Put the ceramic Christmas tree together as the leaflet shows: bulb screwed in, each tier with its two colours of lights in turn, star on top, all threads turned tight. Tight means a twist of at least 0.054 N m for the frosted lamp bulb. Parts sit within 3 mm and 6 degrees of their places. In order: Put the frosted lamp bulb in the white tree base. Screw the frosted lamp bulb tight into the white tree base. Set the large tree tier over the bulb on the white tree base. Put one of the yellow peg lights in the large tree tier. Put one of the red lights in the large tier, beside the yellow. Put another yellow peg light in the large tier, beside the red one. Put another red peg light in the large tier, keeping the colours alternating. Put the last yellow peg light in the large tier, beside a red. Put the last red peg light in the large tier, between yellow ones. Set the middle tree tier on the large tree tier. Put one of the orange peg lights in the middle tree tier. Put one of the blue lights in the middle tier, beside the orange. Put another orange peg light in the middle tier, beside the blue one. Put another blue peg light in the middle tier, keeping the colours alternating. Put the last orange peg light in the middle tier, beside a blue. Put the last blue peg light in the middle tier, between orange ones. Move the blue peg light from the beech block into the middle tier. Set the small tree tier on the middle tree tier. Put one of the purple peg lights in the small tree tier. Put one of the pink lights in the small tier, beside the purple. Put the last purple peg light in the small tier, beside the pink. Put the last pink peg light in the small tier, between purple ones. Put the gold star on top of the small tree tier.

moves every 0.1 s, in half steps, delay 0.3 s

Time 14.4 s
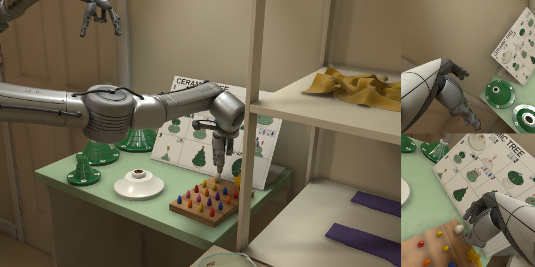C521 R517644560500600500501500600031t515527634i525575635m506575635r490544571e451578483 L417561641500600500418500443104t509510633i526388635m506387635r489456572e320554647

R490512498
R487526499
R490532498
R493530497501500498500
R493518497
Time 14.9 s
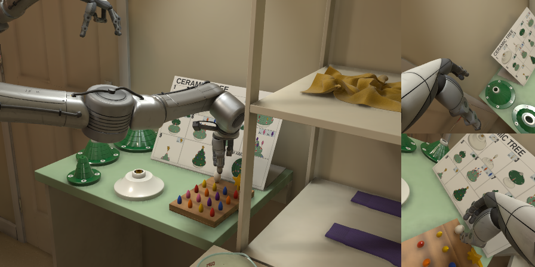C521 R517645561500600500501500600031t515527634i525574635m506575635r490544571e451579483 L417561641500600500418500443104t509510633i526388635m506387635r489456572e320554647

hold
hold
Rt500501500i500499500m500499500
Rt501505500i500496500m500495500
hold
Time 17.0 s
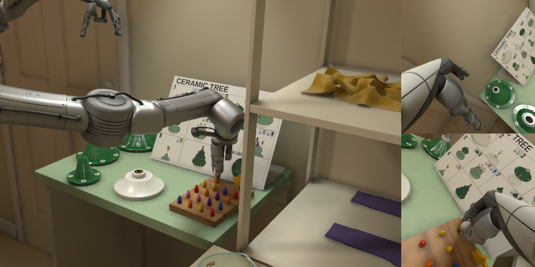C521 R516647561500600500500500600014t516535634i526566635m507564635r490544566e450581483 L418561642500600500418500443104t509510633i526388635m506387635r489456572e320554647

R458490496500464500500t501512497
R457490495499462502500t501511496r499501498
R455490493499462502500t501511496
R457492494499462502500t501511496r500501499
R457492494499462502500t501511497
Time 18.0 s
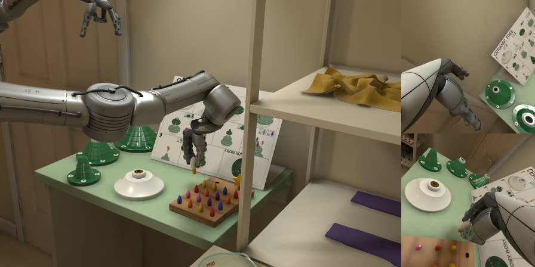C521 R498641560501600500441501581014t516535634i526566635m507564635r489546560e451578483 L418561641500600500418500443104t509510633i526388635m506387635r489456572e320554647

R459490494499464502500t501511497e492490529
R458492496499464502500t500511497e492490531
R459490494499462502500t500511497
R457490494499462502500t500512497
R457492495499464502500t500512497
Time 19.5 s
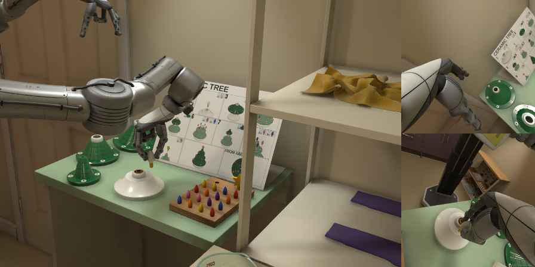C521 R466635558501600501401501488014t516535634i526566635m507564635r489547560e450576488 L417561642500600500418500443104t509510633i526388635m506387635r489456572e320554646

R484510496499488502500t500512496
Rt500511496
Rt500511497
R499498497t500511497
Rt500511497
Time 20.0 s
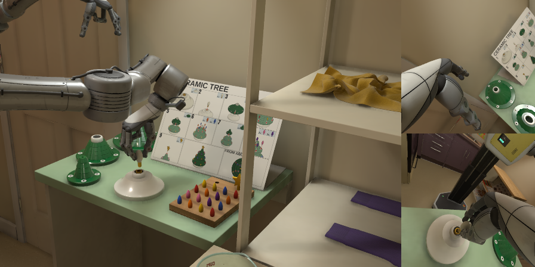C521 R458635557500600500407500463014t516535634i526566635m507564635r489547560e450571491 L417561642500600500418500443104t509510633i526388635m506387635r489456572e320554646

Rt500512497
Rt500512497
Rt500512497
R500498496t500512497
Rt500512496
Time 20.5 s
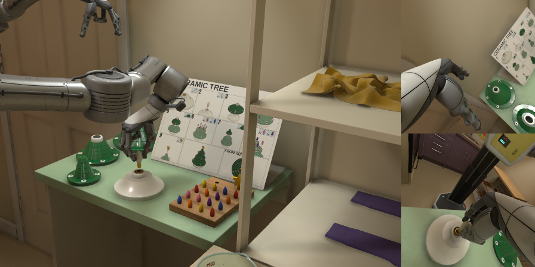C521 R458636557500600500407500463014t516535634i526566635m507564635r489547560e450571491 L417561642500600500418500443104t509510633i526388635m506387635r489456572e320554646

Rt500512496
Rt500511496
Rt500511497
R497500497499500497500t500511497
R496502498497500497500t500511497
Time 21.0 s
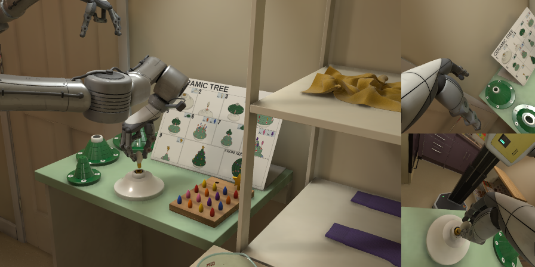C521 R458636557500600500407500463014t516535634i526566635m507564635r489547560e450571491 L417561642500600500418500443104t509510633i526388635m506387635r489456572e320554646

R496504498t500512497
R497506497t500512497
R499506497t500512497
R499506497t500512497
R497508497t500511496
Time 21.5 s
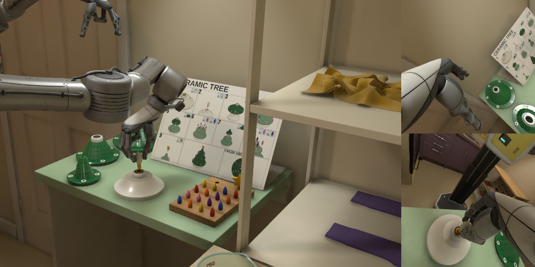C521 R458637557501600499407500463014t516535634i526566635m507564635r489547560e449572491 L417561642500600500418500443104t509510633i526388635m506387635r489456572e320554646

R497508497t500512496
R499508497t500511497
R499510497t500511497
R499498497t500511497
Rt500511497
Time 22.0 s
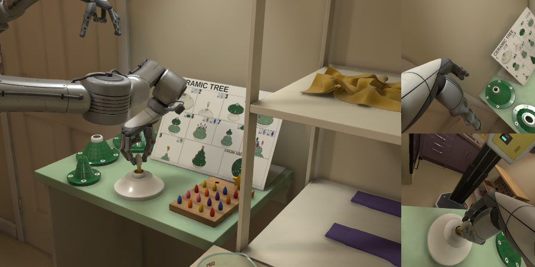C521 R458638557501600499407500463014t516535634i526566635m507564635r489547560e449573492 L417561642500600500418500443104t509510633i526388635m506387635r489456572e320554646

Rt500511497
Rt500511497
Rt500512497
Rt500512497
R499500497t500512497
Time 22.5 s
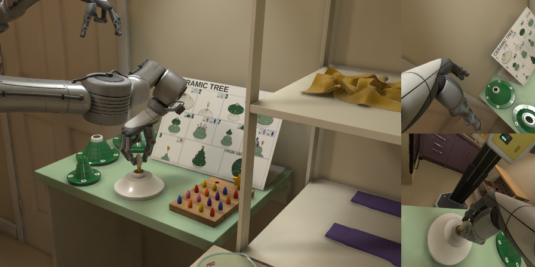C521 R458638557501600499407500463014t516535634i526566635m507564635r489547560e449573492 L418561642500600500418500443104t509510633i526388635m506387635r489456572e320554646

R499504497t500511496
R499506497t500511496i499493498
R498508495t500511496
R500508496t500511497
Rt500511497
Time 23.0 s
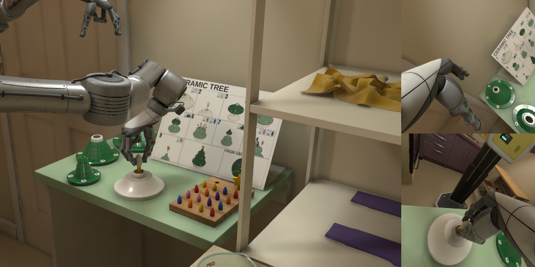C521 R458639557501600499407500463014t516535634i526566635m507564635r489547560e449573492 L417561642500600500418500443104t509510633i526388635m506387635r489456572e320554646

R499500497t500511497
R500498496499500497500t500512497
Rt500512497
Rt500512496
R500498494502508501500t500511496i499494498m500496498
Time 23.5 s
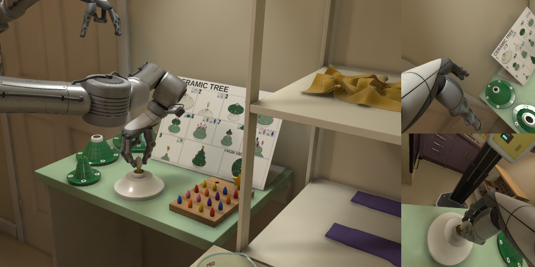C521 R458640557501600498407500463014t516535634i526566635m506564635r489547560e449574492 L417561642500600500418500443104t509510633i526388635m506387635r489456572e320554646

R499496491504526502500t500510497i499495498
R499496491504544502500t500509498m500497499
R501496492502560501500t500509498i499496499
R499496491500570500500t500509497m500498499e516500440
R499496493500574500500t500509497e515500435
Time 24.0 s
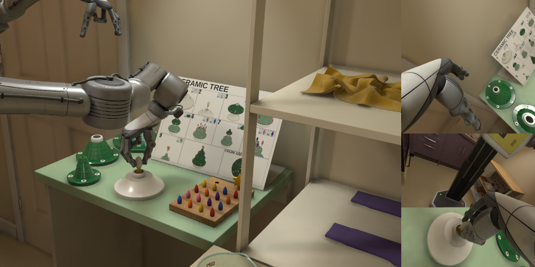C521 R458640557501600499403501475014t516534634i526565635m506563635r489547560e450575489 L417562642500600500418500443104t509510633i526388635m506387635r489456572e320554647

R499496493502574501500t500509498i499496499
R499496493502574501500t500509498e510500427
R499496493502574501500t500509498
R498496495502574501500t500508498
R498498495502574501500t499508498e503484434
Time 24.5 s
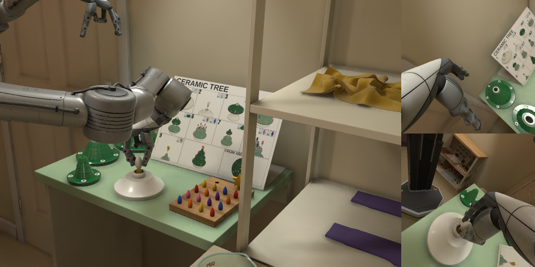C521 R458640557501600498408501540015t516534634i526566635m506564635r489547560e454575472 L418561642500600500418500443104t509510633i526388635m506387635r489456572e320554647

R498498495503576499500t499508498
R498498495503574499500t499508498
R498498495502574501500t499507498
R495498496502572501500t499507498
R495498496503572499500t499507498i499494498m500496499
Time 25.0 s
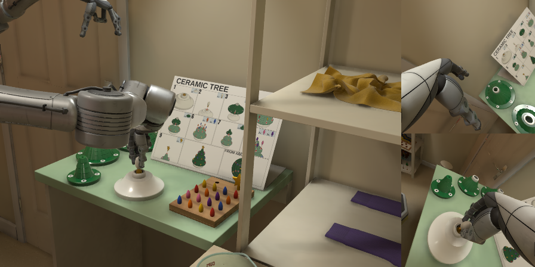C521 R459640557501600498456502590014t516535634i526567635m506565635r489547560e455571453 L417561641500600500418500443104t509510633i526388635m506387635r489456572e320554646

R494498498503574499500t499507498
R494498498503574499500t499507498
R496498498503574499500t499507498
R496498498501574498500t499507498
R496498500501574498500t499507498
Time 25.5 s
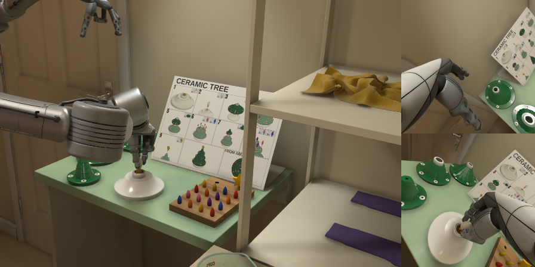C521 R458640556499600499523502597014t516535634i526567635m507565635r489547560e454574444 L418561641500600500418500443104t509510633i526388635m506387635r489456572e321554646

R496498500501574498500t499507498
R498498499500574500500t499507498i499495499
R498498499498574499500t499508498
R497496501498568499500t499508498m500497499e492524568
R497496501498556499500t499508498
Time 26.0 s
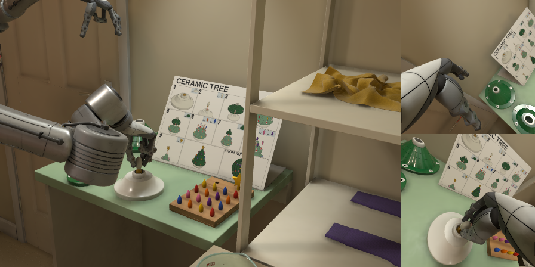C521 R458640556499600501580501560014t516535634i526566635m507564635r489547560e452588450 L418561641500600500418500443104t509510633i526388635m506387635r489456572e321554646

R498498499499540497500t500508498
R498498499499520497500t500508498
Rt500509498
Rt500509498
Rt500509498
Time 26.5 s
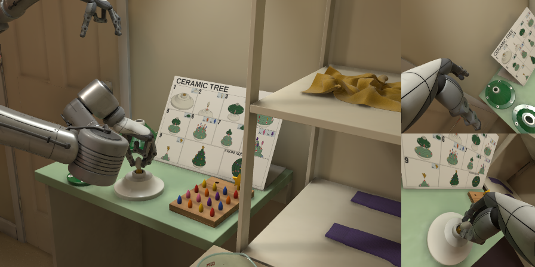C521 R458640556499600501599500513015t516534634i526566635m507564635r489547560e450595464 L418561642500600500418500443104t509510633i526388635m506387635r489456572e321554646

Rt500505498i499498499m500499499
Rt500501500i500499500m500499500
Rt500499500i500501500m500501500
hold
Rt500499500i500501500m500501500
Ri500502500m500501500
Rt499496500i500505500m500505500
Rm500508500r500498505
Rr500497507
Rm500502500r500497507
Rt500500499r500499506
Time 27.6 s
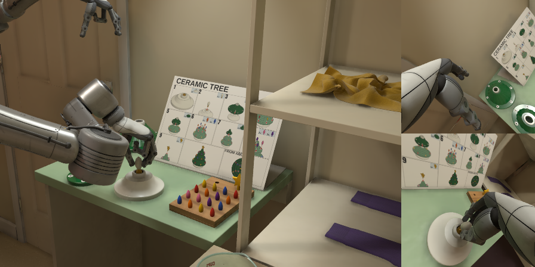C521 R458640557500600500599500513021t515531635i526569636m507567636r489547560e449595465 L417561642500600500418500443104t509510633i526388635m506387635r489456572e321554646

hold
R499498497500490500500
R499498497500472500500r500500501
R499498497500452500500
R499496497502434501500e512466442
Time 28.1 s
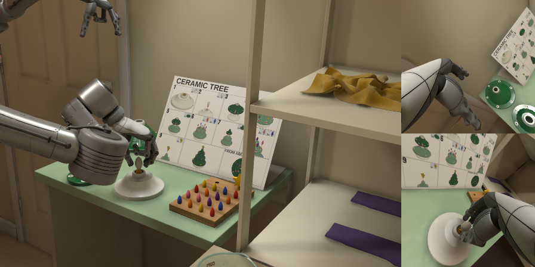C521 R458640557500600500599500513027t515529634i526572636m507572636r489544570e449595465 L417561642500600500418500443104t509510633i526388635m506387635r489456572e321554646

R500496496502424501500
R500498496502420501500
R500498496502420501500
R500496496501420503500
R501496498501420503500
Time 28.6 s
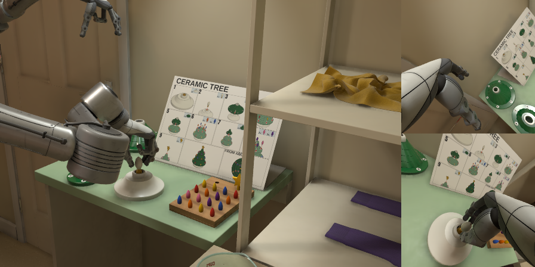C521 R458640557500600499586500552027t515529634i526572636m507572636r489544571e452589453 L417561642500600500418500443104t509510633i526388635m506387635r489456572e320554646

R501496498502420501500
R501496498502420501500
R501496498501422503500
R503496499501422503500
R500494500502420501500
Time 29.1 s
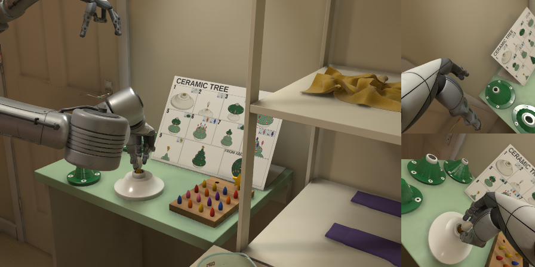C521 R458641556500600498519502598027t515529634i526572636m507572636r489544571e454576444 L418561641500600500418500443104t509510633i526388635m506387635r489456572e321554646

R497494501502420501500
R496494500499420502500
R496496500499420502500
R496496500499420502500e494514588
R496496498497418501500
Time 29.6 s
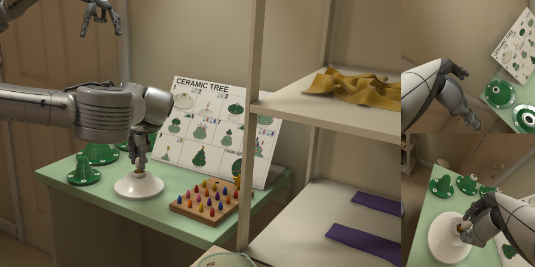C521 R459641556501600500447501585027t515529634i526572636m507572636r489544571e456569453 L418561641500600500418500443104t509510633i526388635m506387635r489456572e321554646

R498496499497418501500
R497498501498420499500
R496498498498420499500e478500597
R496496498498426499500
R496496498498438499500
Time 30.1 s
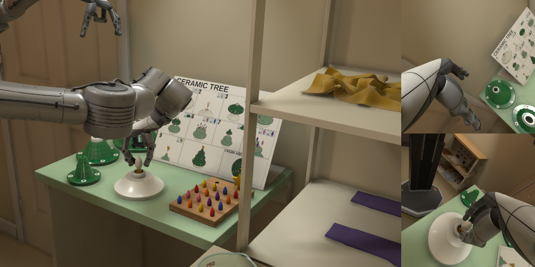C521 R459640556500600500403500524027t515529634i526572636m507572636r489544571e454573474 L418561641500600500418500443104t509510633i526388635m506387635r489456572e321554646

R499496497496458498500
R499498497498480499500
Rt500502501i500496500m500496500
R498498495t501504501i500494500m500495500
Rt501504500m500494500
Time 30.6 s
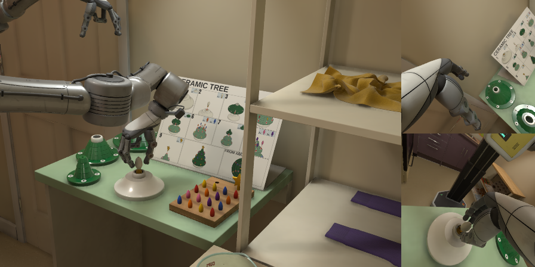C521 R458640557500600500406500465027t515529634i526572636m507572636r489544571e450573490 L417561642500600500418500443104t509510633i526388635m506387635r489456572e320554646

Rt501506500i500494500m500494500
Rt501505500i500494500m500494500
Rt500500499i500494500m500500499
Rt500504498i499498499m500497498
Rt501509497i499497498m500495497r500500497
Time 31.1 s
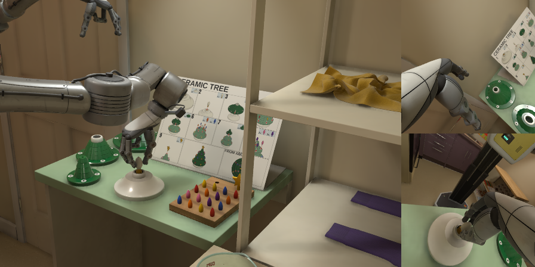C521 R458640557500600500407500462017t516533634i526566636m507567636r489544571e449573491 L417561642500600500418500443104t509510633i526388635m506387635r489456572e320554647

R499498497500508500500t501507498i499498498m500496498
R499498497500526500500t500506499r500500497
R499498497501544498500t500506499i499497499m500496499r500500497e509498471
R499498497501560498500t500506499r500500497
R499498497500570500500t500506499i499496499r500501497
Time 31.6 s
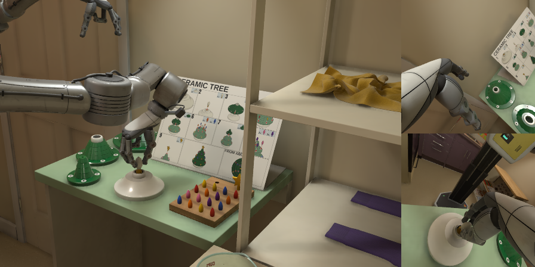C521 R458640557500600500406500465015t516534634i526564636m507566635r489544569e450573491 L417561642500600500418500443104t509510633i526388635m506387635r489456572e320554646

R500498496502572501500t500507498i499495499m500495498r500501497
R500498496502574501500t501508498e514498432
R499498497502574501500t501508498r500501498
R499498497502574501500t500508498i499495498r500501498
R499498497502574501500t501508498r500501498e505490433
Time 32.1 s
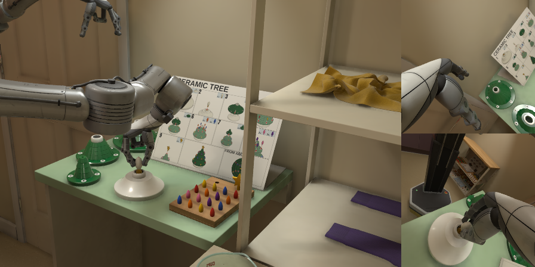C521 R458640557501600499401501513015t516534634i526565636m507566636r489544564e454573476 L417561641500600500418500443104t509510633i526388635m506387635r489456572e320554646

R500500496503574499500
R500500496503574499500
R500500496503572499500
R500500496503572499500
R499500497503574499500
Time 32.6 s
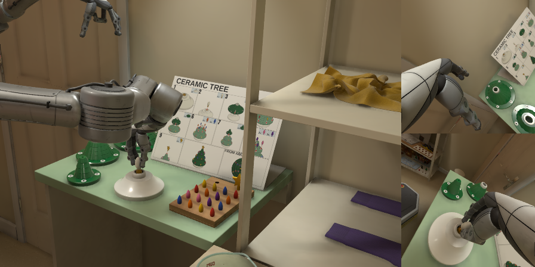C521 R458640557500600498433502574015t516534634i526565635m507566636r489546561e456569457 L417561641500600500418500443104t509510633i526388635m506387635r489456572e320554646

R499500497502574501500
R497500497502572501500
R497500497501572498500
R498498499502574496500
R498498499501574498500
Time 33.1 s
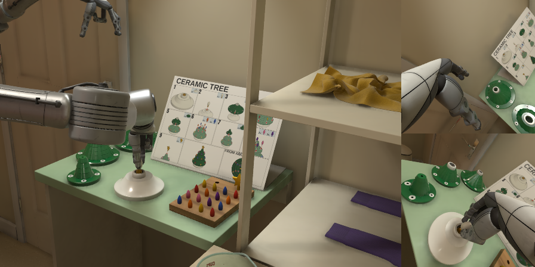C521 R458640556499600498503502600015t516535634i526565635m507566636r489546561e455568446 L417561642500600500418500443104t509510633i526388635m506387635r489456572e321554646

R499498497501572498500e496538537
R499500497499572497500
R498498499499574497500
R499498497498574499500
R501498498498566499500
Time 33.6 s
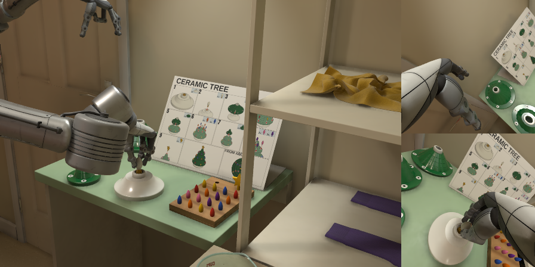C521 R458641557498600500561501579015t516535634i526565635m507566636r489546561e453582448 L417561641500600500418500443104t509510633i526388635m506387635r489456572e321554646

R499498497498556499500e492518557
R499498497499538497500
R499498497499518497500
R499498497498504499500t501507498i499496499r500501499
Rt501506498i499497499m500497499r500500501
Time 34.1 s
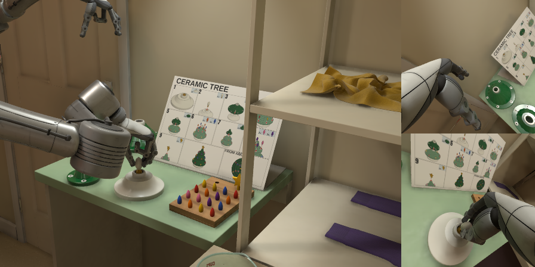C521 R458641557499600501598501520015t516534634i526564635m507565635r489546561e451590463 L417561642500600500418500443104t509510633i526388635m506387635r489456572e321554646

hold
Rt500503499i499498499m500498499
Rt500501500i500499500m500499500r500500499
Rt500500501i500501500m500501500
Rt500499500
Ri500501500m500501500
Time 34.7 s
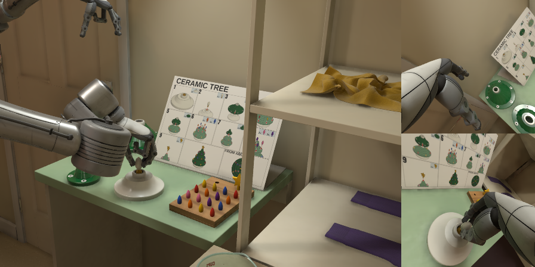C521 R458641557500600500599500513016t516533634i526565635m507566636r489546561e451591465 L417561642500600500418500443104t509510633i526388635m506387635r489456572e320554646

Rt500499500i500501500m500502500
Rt499496500i500505500m500505500
Ri500506500m500505500r500499505
Rt500498500r500497507
Rr500498507
R499498497500492500500r500499506
R499498497500472500500
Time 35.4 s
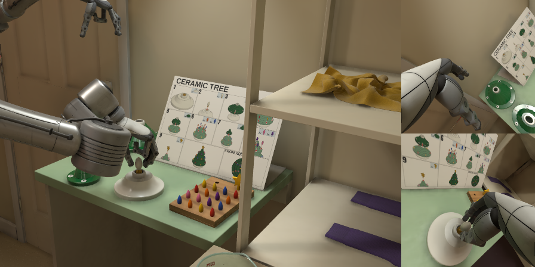C521 R458641557499600500599500513027t515528634i526571635m507571636r489545563e451591465 L417561642500600500418500443104t509510633i526388635m506387635r489456572e320554646

R497500497500452500500
R497498497502434501500e510472444
R500498496502424501500
R500498496502420501500r500500501
R501496498502420501500
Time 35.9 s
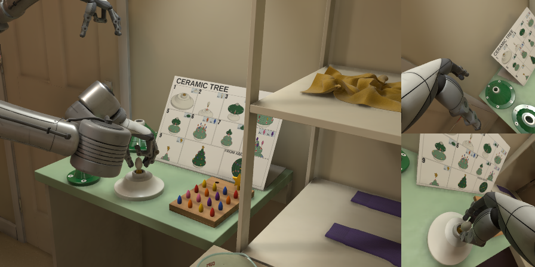C521 R458641557499600499592501538027t515529634i526572636m507572636r489543571e452589460 L417561642500600500418500443104t509510633i526388635m506387635r489456572e320554646

R501496498502420501500e506452464
R499496497502420501500
R499496497503420503500
R501498498501420503500
R501496498501422503500
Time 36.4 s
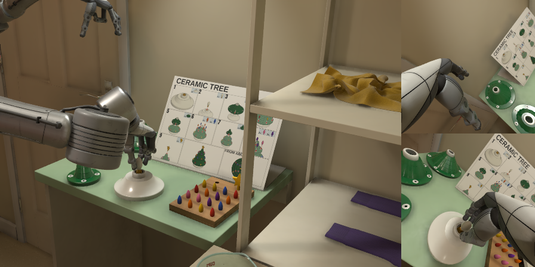C521 R458641556500600498541501591027t515529634i526572636m507572636r489543572e454578446 L418561641500600500418500443104t509510633i526388635m506387635r489456572e320554646

R501496498501424503500
R500494500502424501500
R497494501502422501500
R496496500499420502500
R496496500499418502500
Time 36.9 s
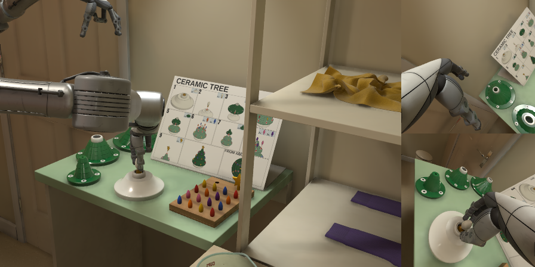C521 R459641556501600499468501595027t515529634i526572636m507572636r489543572e456563450 L418561641500600500418500443104t509510633i526388635m506387635r489456572e321554646

R496496500499418502500
R496498500497420501500e489518591
R496498500497420501500
R496498498497420501500
R496498498498420499500e478502597
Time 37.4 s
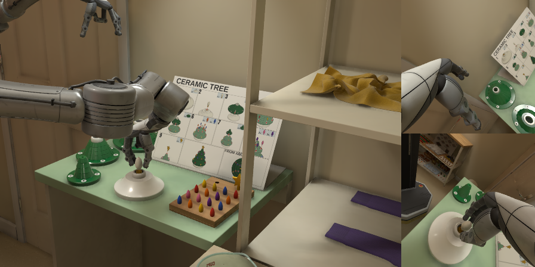C521 R459641556501600501412500547027t515529634i526572636m507572636r489543572e455570465 L418561641500600500418500443104t509510633i526388635m506387635r489456572e320554646

R496498498496424498500
R498496499496438498500
R497498497498456499500
R497498497498478499500
Rt501504500i499497500m500496500
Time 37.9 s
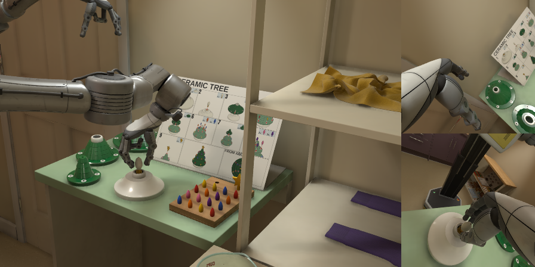C521 R458641557500600500403500476027t515529634i526572636m507572636r489543572e451571486 L417561642500600500418500443104t509510633i526388635m506387635r489456572e320554646

Rt501506500i499494500m500494500
Rm500494500
Rt501505500i500494500m500494500
Rt500500499i500495500m500499499
Ri500494500
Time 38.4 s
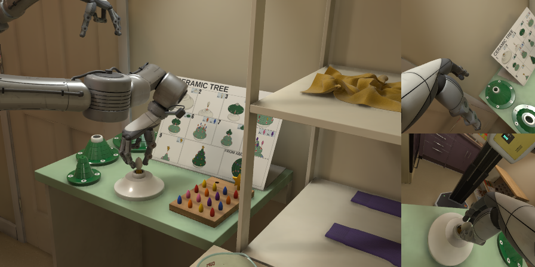C521 R458641557500600500407500463019t516533634i525568636m507568636r489543572e449572492 L417561642500600500418500443104t509510633i526388635m506387635r489456572e320554646

R499498497t501506498i500498499m499496498r500500499
Rt501509498m499494498r500500497
R499498497500506500500t501509499m500495499
R499498497501522498500t501507499i499497499r500500497
R498498495501542498500r500500497
R498498495502560501500r500500497e514500454
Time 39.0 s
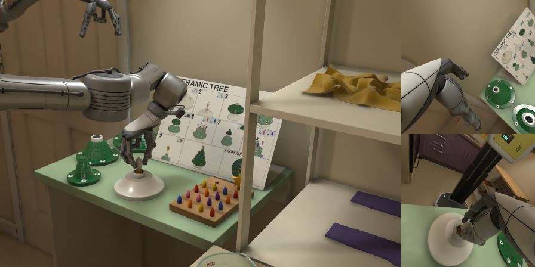C521 R458641557500600499407500463015t516534634i526565636m507566635r489543570e449572492 L417561642500600500418500443104t509510633i526388635m506387635r489456572e320554646

R500498496502570501500t501508498m499495498r500500497
R500498496502572501500t501509498i499496499r500501497
R499498497502574501500t501510497i499495498m500494498r500501497e513496430
R499498497502574501500t501509497
R499498497502572501500t501509497r500501498
